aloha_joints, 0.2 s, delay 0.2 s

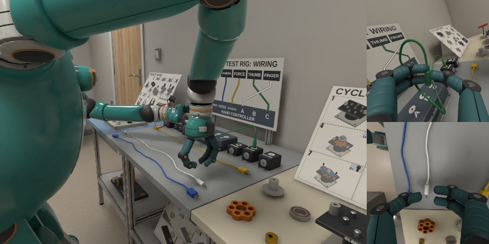R joints 100 76 -110 119 88 -57 57, 387 -271 850, -1 0 -100, 100 8 -1, 20, tips 0 -19 129, 12 18 131, -12 18 131. L joints 44 28 -46 91 119 2 -16, 568 -67 941, 63 -77 7, -66 -58 -47, 5, tips 0 12 128, 12 -10 130, -12 -11 130. Torso joints 471. Base. Camera 26 -729 1126, 54 80 -25, 83 -56 1
[0.767, 0.481, -0.806, 1.589, 2.080, 0.042, -0.273, 0.04, 0.000, 0.012, 0.128, 0.012, -0.010, 0.130, -0.012, -0.011, 0.130, 1.746, 1.326, -1.915, 2.084, 1.537, -1.003, 1.003, 0.16, 0.000, -0.019, 0.129, 0.012, 0.018, 0.131, -0.012, 0.018, 0.131, 0.471, 0.000, 0.000, 0.000]

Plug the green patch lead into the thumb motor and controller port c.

[0.644, -0.026, -0.474, 1.345, 1.916, 0.169, -0.319, 0.00, 0.000, 0.001, 0.122, 0.012, -0.001, 0.125, -0.012, -0.001, 0.125, 1.747, 1.326, -1.915, 2.084, 1.537, -1.004, 1.003, 0.16, 0.000, -0.019, 0.129, 0.012, 0.019, 0.131, -0.012, 0.018, 0.131, 0.471, 0.000, 0.000, 0.000]
